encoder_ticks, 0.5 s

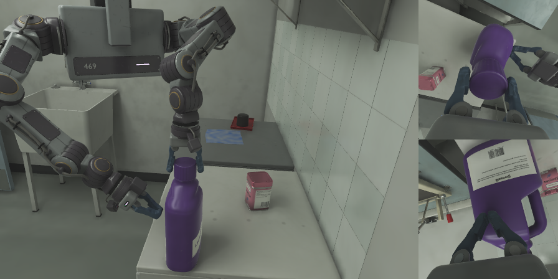R joints 68 24 57 81 -10 7 -101, 437 -2 160, 43 70 -57, -85 53 0, 0. L joints 104 4 55 75 61 -22 138, 436 76 275, 0 0 -100, -42 -91 0, 61. Torso joints 730. Base. Camera 1054 -183 639, -81 43 -39, 45 89 4
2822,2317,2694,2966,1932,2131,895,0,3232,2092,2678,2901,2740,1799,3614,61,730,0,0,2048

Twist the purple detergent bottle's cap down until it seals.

2823,2318,2693,2968,1932,2132,894,0,3292,2051,2553,2938,2598,1737,3096,52,730,0,0,2048
